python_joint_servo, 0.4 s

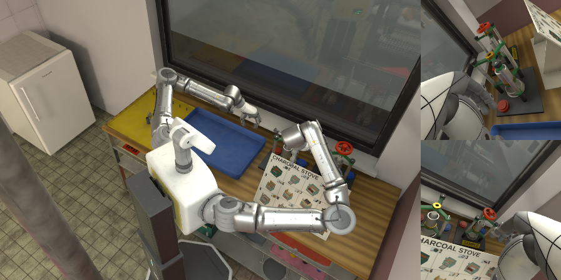R joints 81 66 -39 116 -104 101 -117, 533 -177 1255, 0 0 -100, 100 0 0, 104, tips 9 -10 133, 25 112 135, 6 113 135, -11 113 131. L joints 72 78 -79 120 74 -40 23, 627 252 1041, 1 0 -100, -74 68 -1, 43, tips 14 -21 134, 26 -80 135, 7 -81 135, -11 -44 71. Torso joints 774. Base. Camera -334 -732 2407, 39 55 -74, 81 -58 -1
right.servo_j([1.420, 1.145, -0.689, 2.030, -1.809, 1.769, -2.040])
right.gripper.move(0.104)
right.move_thumb(0.009, -0.010, 0.133)
right.move_index(0.025, 0.112, 0.135)
right.move_middle(0.006, 0.113, 0.135)
right.move_ring(-0.011, 0.113, 0.131)
left.servo_j([1.250, 1.363, -1.371, 2.098, 1.298, -0.696, 0.397])
left.gripper.move(0.043)
left.move_thumb(0.014, -0.021, 0.134)
left.move_index(0.026, -0.080, 0.135)
left.move_middle(0.007, -0.081, 0.135)
left.move_ring(-0.011, -0.044, 0.071)
torso.move(0.774)
base.move(0.000, 0.000, 0.000)

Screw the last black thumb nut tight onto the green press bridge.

right.servo_j([1.421, 1.145, -0.691, 2.029, -1.810, 1.769, -2.041])
right.move_middle(0.007, 0.113, 0.135)
left.servo_j([1.040, 1.563, -1.351, 2.204, 1.000, -0.640, 0.734])
left.move_thumb(0.013, -0.021, 0.134)
left.move_index(0.026, -0.081, 0.135)
